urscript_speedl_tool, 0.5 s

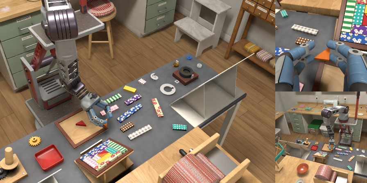R -101 1123 902, 69 56 -47, -56 0 -83, 24, tips 18 -20 146, 18 20 145, -18 26 147, -18 -25 147. Base. Camera 1200, 3 72 70, 100 -5 0

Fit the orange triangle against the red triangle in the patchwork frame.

speedl(in_tool([-0.048, 0.030, -0.069, 0.59, 0.00, -0.40]), a=5)
rq_move(207)
set_thumb([0.000, 0.000, 0.000])
set_index([0.000, 0.000, 0.000])
set_middle([0.000, 0.000, 0.000])
set_ring([0.000, 0.000, 0.000])
set_base([0.000, 0.000, 0.000])
